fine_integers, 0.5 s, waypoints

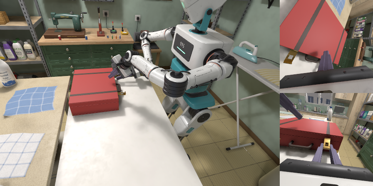R 494 -220 57, 95 -2 -30, -2 -100 0, 26. L 557 -88 154, 41 -52 -75, 47 -59 66, 0. Base. Camera 618 729 681, -24 -74 -63, -96 26 7
49387,-21992,5710,25288,-297,18461,2602,55688,-8832,15442,23042,8038,3056,0,0,0,0

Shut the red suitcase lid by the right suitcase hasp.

49882,-21911,5512,25305,-366,18445,2293,56435,-11274,13570,23002,8030,3092,107,-4,1,-1
